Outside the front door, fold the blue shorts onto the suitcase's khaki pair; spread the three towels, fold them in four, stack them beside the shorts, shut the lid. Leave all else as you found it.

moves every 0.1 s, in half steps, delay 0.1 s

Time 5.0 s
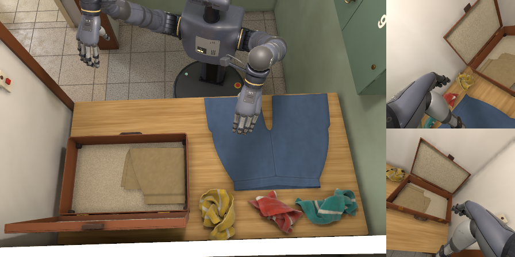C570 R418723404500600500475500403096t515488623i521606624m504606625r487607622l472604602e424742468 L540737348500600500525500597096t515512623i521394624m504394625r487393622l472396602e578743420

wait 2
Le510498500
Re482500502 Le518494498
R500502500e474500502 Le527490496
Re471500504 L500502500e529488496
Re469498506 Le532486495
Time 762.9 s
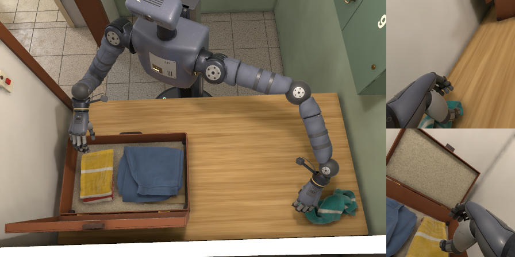C570 R390799342508586450490451413060t515509624i521584625m504584625r487584622l473586609e373828439 L612831289498600497550504587044t515483624i521424625m504424625r488423622l472421609e600756379

L516538487510502492500
L510534492
L505532496
L503532499
L500530500
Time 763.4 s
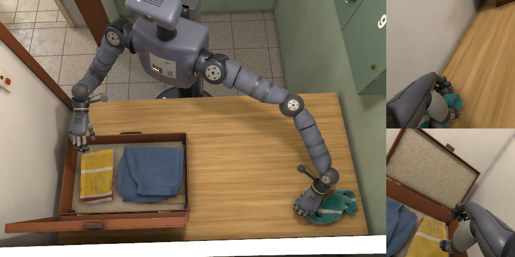C570 R390799342508586450490451413060t515509624i521584625m504584625r487584622l473586609e373828439 L616841287502600503551496586044t515483624i521424625m504424625r488423622l472421609e596768371

L500524500
L500518500
hold
hold
L500500500
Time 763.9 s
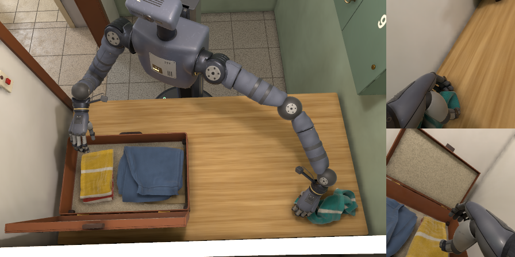C570 R390799342508586450490451413060t515509624i521584625m504584625r487584622l473586609e373828439 L616846287502600503551496586044t515483624i521424625m504424625r488423622l472421609e595771369

hold
Lt500495500i500504500m500504500r500504500l500506500
Lt500494500i500505500m500505500r500505500
L504500498i500505500r500505500l500506500
Lt500495500i500505500m500505500r500505500l501506500
L504500498t500496500i500505500m500505500r500505500l501505500
Lt500496500i500505500r500505500l500505500
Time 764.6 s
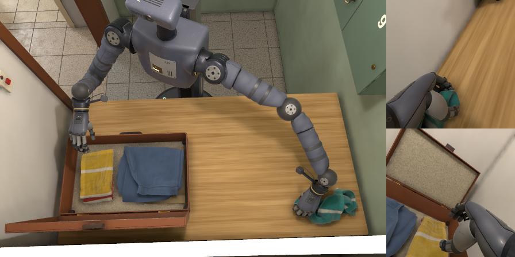C570 R390799342508586450490451413060t515509624i521584625m504584625r487584622l473586609e373828439 L616846286502600503551496586032t515477624i521429625m504429625r488429622l472428609e594772369

Lt500496500i500506500m500505500r500505500l500505500
Lt500496500i500505500m500505500r500505500l500505500
Lt500495500i500506500m500505500r500505500l500505500
Lt500495500i500506500m500505500r500505500l500504500
Lt499495500i500506500m500505500r500505500l500504500
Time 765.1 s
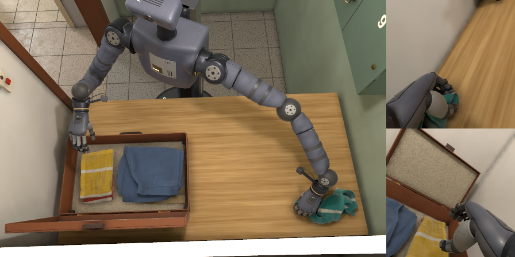C570 R390799342508586450490451413060t515509624i521584625m504584625r487584622l473586609e373828439 L617846286502600503551496586019t516471625i521437626m504437625r488437622l472436609e594772368

Lt500495500i500506500m500505500r500505500l500505500
Lt500495500i500506500m500505500r500505500
Lt500494500i500507500m500505500r500505500l500505500
Lt500493500i500507499m500505500r500505500l500505500
Lt500492499i500508498m500506500r500505500l500505500
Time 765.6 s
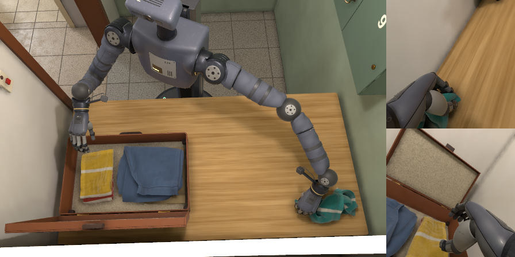C570 R390799342508586450490451413060t515509624i521584625m504584625r487584622l473586609e373828439 L617846286502600503551496586006t515466625i521445626m504444626r488444622l472443609e594772368

L500500500t500496499m500506500r500505500l500505500
Li500504499m500507499r500506500l501505500
Lt501484495i499509497m500505497
Lt503467487i498517493m501508495
Lt505453474i497525487m501511492
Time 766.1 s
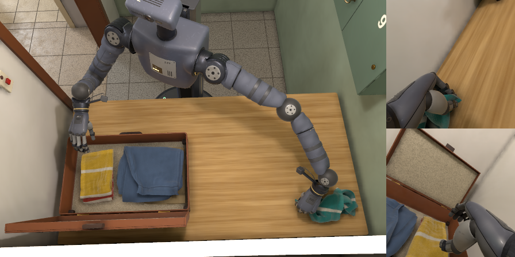C570 R390799342508586450490451413060t515509624i521584625m504584625r487584622l473586609e373828439 L617846286502600503551496586002t516466626i522448626m504449627r487452622l472450609e594772368

Lt506451470i497527485m501512492
Lt507451471m501512493
Li497529485
hold
hold
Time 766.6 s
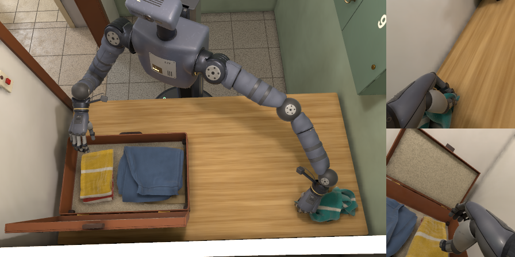C570 R390799342508586450490451413060t515509624i521584625m504584625r487584622l473586609e373828439 L617846286502600503551496586000t516461625i522447627m506449625r488453622l473451609e594772368

L497490501499498502500
L495476504499496504500
L492460509498496506500
L488448511496494507500
L487444513496492507500
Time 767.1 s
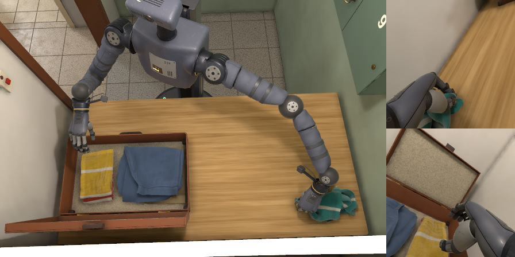C570 R390799342508586450490451413060t515509624i521584625m504584625r487584622l473586609e373828439 L616841287499600502549498587000t516461625i522447627m507449625r488453622l473451609e596768371

L485444514496492509500
L481448514493490510500e515452539
L479452517491486510500
L474454521488482514500
L470456526488480514500
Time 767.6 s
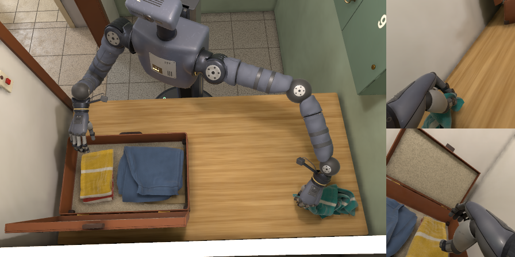C570 R390799342508586450490451413060t515509624i521584625m504584625r487584622l473586609e373828439 L611827290491600496541507591000t516460625i522447627m507449625r488453622l473451609e600753382

L468456526488478514500
L469456525488478514500
L469458525487480513500
L469460525487480513500
L469462528484480513500
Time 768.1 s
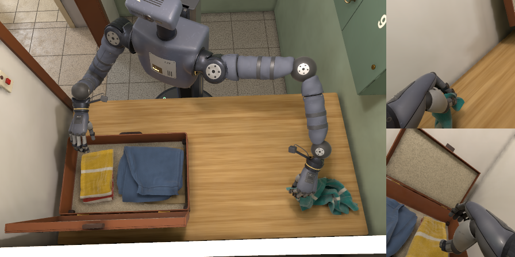C570 R390799342508586450490451413060t515509624i521584625m504584625r487584622l473586609e373828439 L602815297482597482520522595000t516460625i522446627m507449625r488453622l473451609e602741397

L467466531481480514500
L466468533481480514500
L466468533482480512500
L469468532481480511500
L469470532481480511500
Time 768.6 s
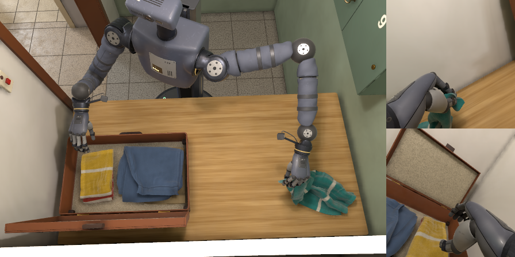C570 R390799342508586450490451413060t515509624i521584625m504584625r487584622l473586609e373828439 L593805304476589462498539592000t516460625i522446627m507449625r488453622l473451609e602739416

L473476525484484509500
L480484518490488508500
L489492509494494506500
hold
hold
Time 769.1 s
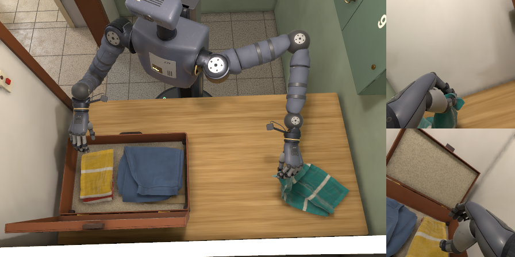C570 R390799342508586450490451413060t515509624i521584625m504584625r487584622l473586609e373828439 L587799309475581447483550585000t516460625i522446627m507449625r488453622l473451609e602747430

hold
hold
hold
R500494500 L500494500
R500482500e500482500 L500482500e498478499
R500468500e501466503 L500468500e500464500
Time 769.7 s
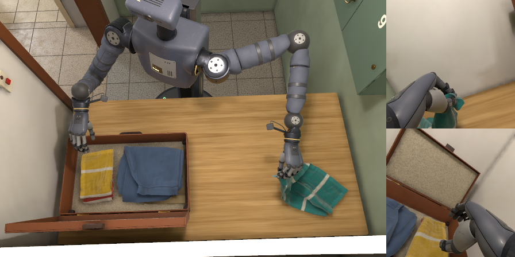C570 R390798342508586450490451413060t515509624i521584625m504584625r487584622l473586609e373828439 L587799309475581447483550585000t516460625i522446627m507449625r488453622l473451609e602747430

R500456500e499456502 L500456500e500456500
R499448502e496454495 L499448502e497448501
R500448500e496454495 L500448500e497448501
R500452500e499456497 L500452500e497452501
R500458500e500458500 L500456500e500456500
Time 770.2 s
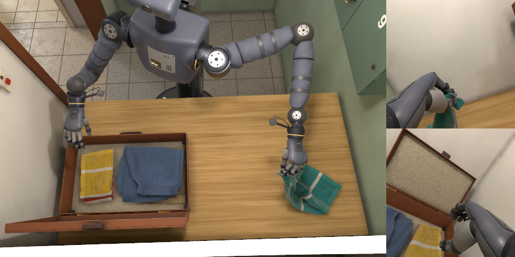C570 R390785342509586450490451413060t515509624i521584625m504584625r487584622l473586609e372817438 L587786309475581447483550585000t516460625i522446627m507449625r488453622l473451609e602734430

R500458500e499458502 L500458500e500456500
R500460500e501458503 L499458502e500458500
R499456502e502458501 L499456502e500456500
R499456502e500458500 L500456500e500454500
R500458500e499458502 L500460500e501458498
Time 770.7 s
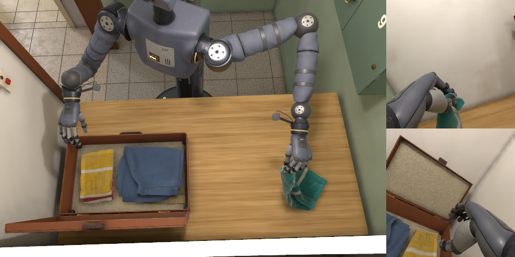C570 R390773342508586450490451413060t515509624i521584625m504584625r487584622l473586609e372805438 L587774309475581447483550585000t516460625i522446627m507449625r488453622l473451609e602722430

R500458500e500458500 L500458500e500456500
R500458500e500458500 L500456500e500454500
R500462500e502460504 L500460500e500458500
R500472500e505464511 L500470500e503468499
R500484500e503478509 L500484500e503488502
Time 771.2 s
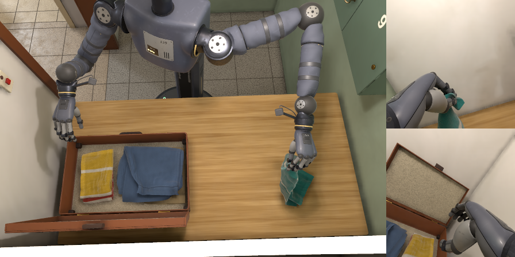C570 R390763342508586450490451413060t515509624i521584625m504584625r487584622l473586609e372794438 L587763309475581447483550585000t516460625i522446627m507449625r488453622l473451609e602711430

Le502500501
hold
hold
hold
L499498502
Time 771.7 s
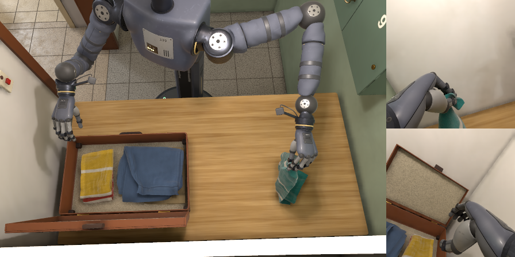C570 R390762342508586450490451413060t515509624i521584625m504584625r487584622l473586609e372791439 L587762309475581447483550585000t516460625i522446627m507449625r488453622l473451609e602709430

L497498501
L495498497 B500500502
R502500497 L493500496 B500500505
R507500493500498500500 L492500494501502498500 B500500509
R511498491 L490500493 B501500513
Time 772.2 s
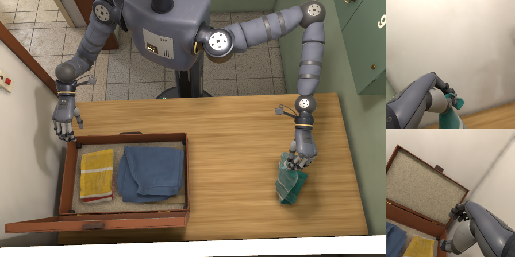C570 R391762341509586450491451413060t515509624i521584625m504584625r487584622l473586609e373791439 L587762310476581447482550585000t516460625i522446627m507449625r488453622l473451609e602709430

R511498491500496500500 L487498491500504500500 B501500515
R510500492 L481498485 B501500517
R509500494 L475498480500506500500 B501500518
R508500496500498500500 L469500479500506500500 B501500520
R505500496 L466500475500508500500 B501500522
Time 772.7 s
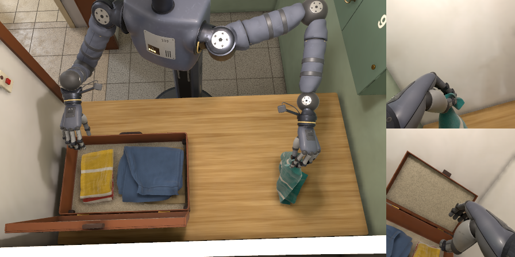C570 R401762333513586451499451413060t515509624i521584625m504584625r487584622l473586609e374791430 L590762312477582447481550585000t516460625i522446627m507449625r488453622l473451609e604707432

R505498496 L465500474500508500500 B501500523
R504498498 L462498470500508500500 B501500523
L459498468500508500500 B501500522
L459498468500508500500 B501500522
L458500469500510500500 B501500521
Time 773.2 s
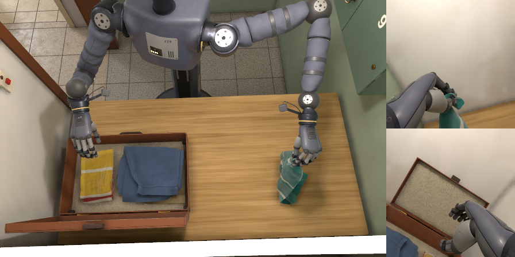C570 R412761326517586453507451413060t515509624i521584625m504584625r487584622l473586609e376791419 L591762313477582447480549585000t516460625i522446627m507449625r488453622l473451609e607706432

R499500502 L460500470500510500500 B501500520
R496500502 L461498471499508502500 B501500519
R493500503 L464498471497506501500 B501500517
R492500504 L465498474498506499500 B501500514
R491500506500502500500 L468500476500506500500 B500500511
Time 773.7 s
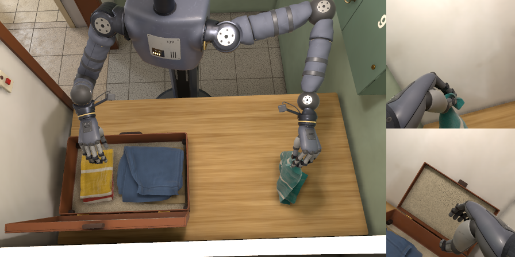C570 R419761321521586454513451414060t515509624i521584625m504584625r487584622l473586609e378790412 L590762312477581446481550584000t516460625i522446627m507449625r488453622l473451609e610706431

R489500505 L473500479500506500500 B500500509
R488500507498502499500 L480498484500506500500 B500500506
R488498507498504499500 L485498487
R489500505 L485498490500502500500
R489500505 L487500491500502500500
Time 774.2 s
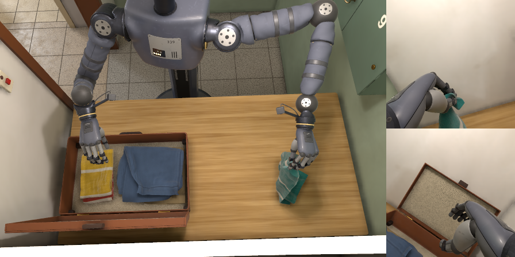C570 R420761321521586453512450414060t515509624i521584625m504584625r487584622l473586609e378791411 L587762310476581447482550585000t516460625i522446627m507449625r488453622l473451609e611706428

R492500504500502500500 L492500494500502500500
hold
hold
L500498500
L500486500496498499500
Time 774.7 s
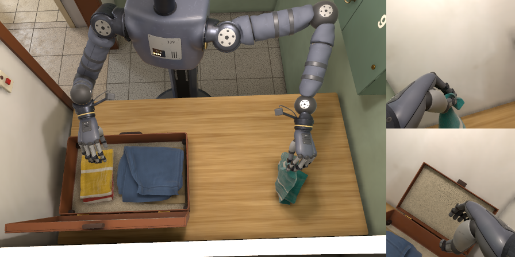C570 R418761322521586453512450414060t515509624i521584625m504584625r487584622l473586609e377791412 L586762309475581448483550585000t516460625i522446627m507449625r488453622l473451609e611706427

L498472499489494498500
L499454497483490493500
L499442497478488493500
L499436497477486494500
L499438497477486494500
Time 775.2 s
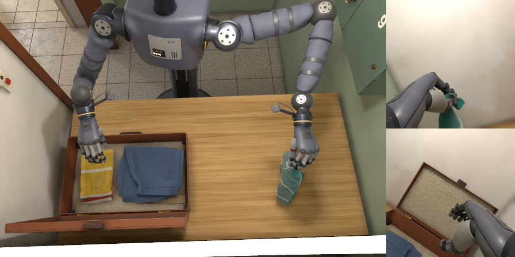C570 R418761322521586453512450414060t515509624i521584625m504584625r487584622l473586609e377791412 L586751308483574435479562576000t516460625i522446627m507449625r488453622l473451609e611706430

L501438496476486493500
L499438494476486493500
L499436494476486493500
L499438494477488494500e500502493
L501452496482490495500
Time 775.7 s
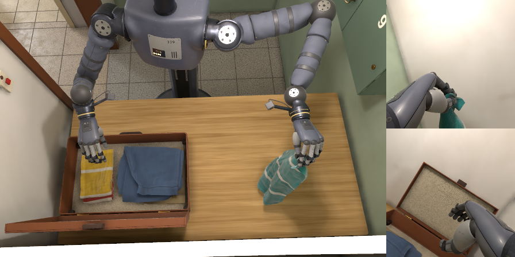C570 R418761322521586453512450414060t515509624i521584625m504584625r487584622l473586609e377791412 L587733306497558419475578557000t516460625i522446627m507449625r488453622l473451609e611708432

L499466497486492495500
L499480497
hold
L500500500
hold
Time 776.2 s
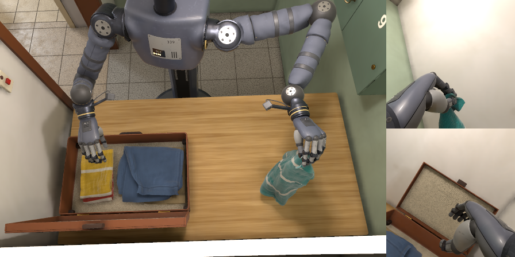C570 R418761322521586453512450414060t515509624i521584625m504584625r487584622l473586609e377791412 L587727305502552415474583550000t516460625i522446627m507449625r488453622l473451609e611709431

hold
hold
hold
L501500503
hold
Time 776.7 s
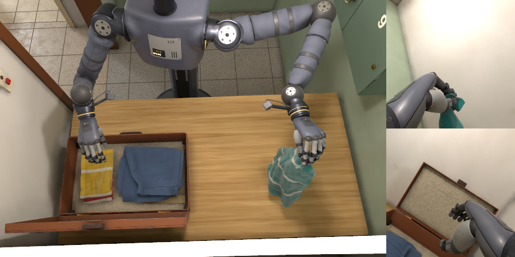C570 R418761322521586453512450414060t515509624i521584625m504584625r487584622l473586609e377791412 L587727305502552415474583550000t516460625i522446627m507449625r488453622l473451609e611709431

hold
hold
L498498499
B500500501
R503500499 L498500499 B500500502
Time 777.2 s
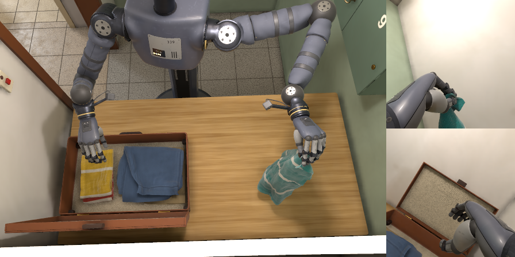C570 R418761322521586453512450414060t515509624i521584625m504584625r487584622l473586609e377791412 L587727305502552415474583550000t516460625i522446627m507449625r488453622l473451609e611709431

R504500498 L498500499 B500500504
R504500498500498500500 L497500498 B500500505
R504500498 L495500497500502500500 B500500506
R504500498 L492500494 B501500507
R504500498 L488498492500502500500 B501500508
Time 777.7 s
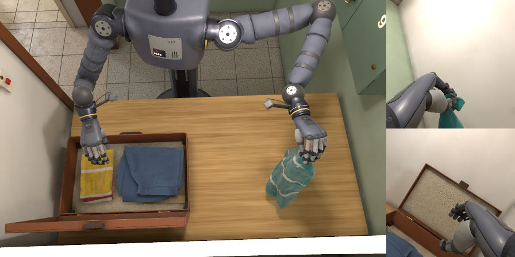C570 R421762320522586454514450414060t515509624i521584625m504584625r487584622l473586609e378791410 L588727306502552415474583550000t516460625i522446627m507449625r488453622l473451609e612709432

R504500498 L487498491500502500500 B500500509
R503500499500498500500 L483500489500504500500 B500500510
R504498501 L482500490 B501500511
L482498488500504500500 B501500511
R504500498 L478500483500506500500 B500500512
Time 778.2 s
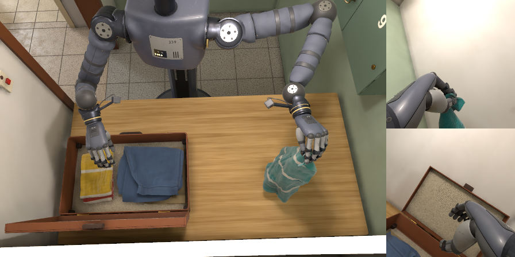C570 R427761318524586455518450415060t515509624i521584625m504584625r487584622l473586609e380791406 L589727307503552415473583549000t516460625i522446627m507449625r488453622l473451609e613710432

R504500498 L476500482 B500500513
R506500499500498500500 L477500484500504500500 B501500515
L475500483500506500500 B501500516
R504500498 L472500481500506500500 B501500517
L469498479498506499500 B501500517
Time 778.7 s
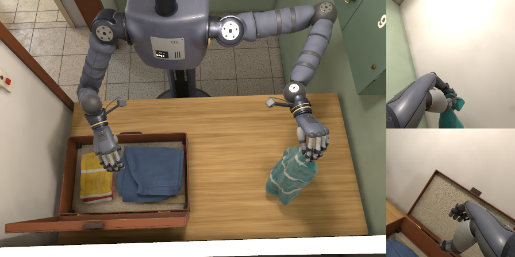C570 R435762314527586456523450416060t515509624i521584625m504584625r487584622l473586609e383791400 L590727307504552415473583549000t516460625i522446627m507449625r488453622l473451609e615713433

R503500499 L468498476498506499500 B501500518
L466500475500508500500 B501500518
R503498499 L466500475500508500500 B501500519
R503498499500498500500 L465500474500508500500 B501500520
R503500499 L463498473500508500500 B501500521
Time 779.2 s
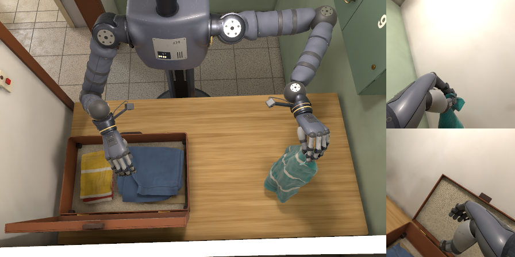C570 R445761311530586458529450418060t515509624i521584625m504584625r487584622l473586609e387791392 L591727308504552415473583549000t516460625i522446627m507449625r488453622l473451609e617719433

R503500499 L461500471500508500500 B501500521
R503500499 L460500470500508500500 B501500522
R503500499 L460498470500508500500 B501500523
L458498469500508500500 B501500523
R502500501 L456500468500510500500 B501500523
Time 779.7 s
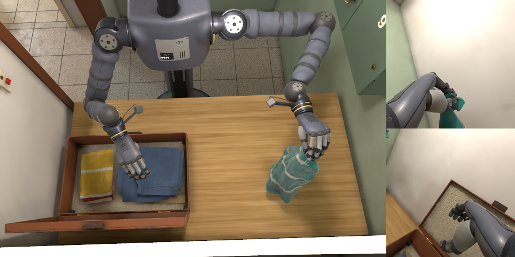C570 R458761308533586461536450421060t515509624i521584625m504584625r487584622l473586609e392791384 L591727308505552415473583549000t516460625i522446627m507449625r488453622l473451609e618726434

R502500501 L455500467500510500500 B501500524
R502500501500498500500 L455498467499510502500 B501500524
R503500499 L455498467497510501500 B501500524
L453500466498510499500 B501500525
L451500465500510500500 B501500525
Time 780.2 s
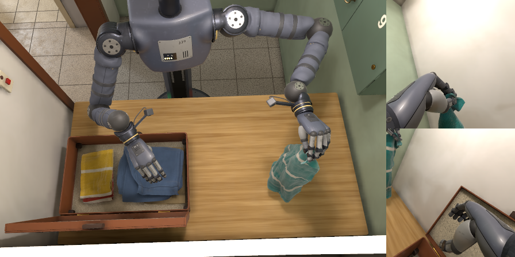C570 R471761306537586465544450425060t515509624i521584625m504584625r487584622l473586609e398791376 L592727309504551414473583549000t516460625i522446627m507449625r488453622l473451609e619734433

L451500465500510500500 B501500525
L451500465500510500500 B501500525
R502500501 L451498465500510500500 B502500525
L451498465500510500500 B502500525
R500500500 L451500465500510500500 B501500525
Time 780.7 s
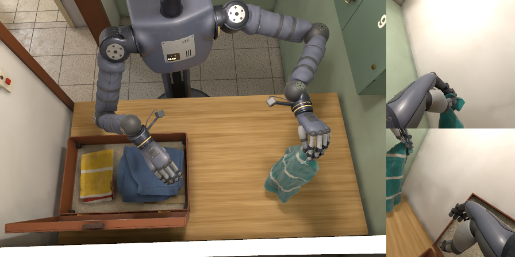C570 R484761305540586468551450429060t515509624i521584625m504584625r487584622l473586609e405791367 L591727309504552414473583549000t516460625i522446627m507449625r488453622l473451609e618740432

L451500465500510500500 B501500526
L450498466500510500500 B501500525
L451498465500510500500e490506454 B501500525
L451500462500510500500e490504454 B501500524
L451500462500510500500e489506456 B501500525
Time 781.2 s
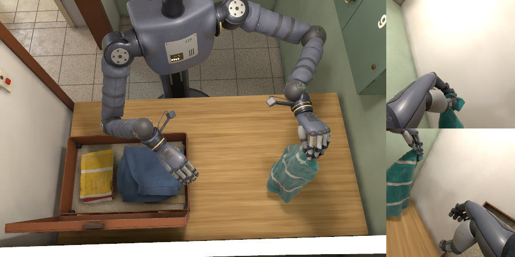C570 R498761306543586472557450435060t515509624i521584625m504584625r487584622l473586609e413791360 L591727309505552415473583549000t516460625i522446627m507449625r488453622l473451609e617743432

R498500499 L451500465500510500500e485510454 B501500524
R497500501 L452500468500510500500e487506458 B501500524
L452498468498510499500 B501500523
R497498501 L453498466498510499500 B501500523
L453500466500510500500 B502500522
